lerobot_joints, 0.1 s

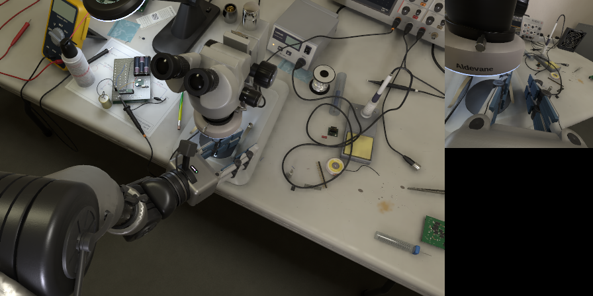R joints -19 78 90 -135 62 -9, 687 62 56, 88 -35 -32, -37 -93 0, 37. Torso joints 66. Camera 375 -68 786, 37 20 -91, 46 -89 -1
{"j1.pos": -19.4, "j2.pos": 77.5, "j3.pos": 90.4, "j4.pos": -135.3, "j5.pos": 62.3, "j6.pos": -9.0, "grip.pos": 30, "t1.pos": 66.3}

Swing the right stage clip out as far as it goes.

{"j1.pos": -15.1, "j2.pos": 77.0, "j3.pos": 93.0, "j4.pos": -143.7, "j5.pos": 63.0, "j6.pos": -6.3, "grip.pos": 30, "t1.pos": 66.2}
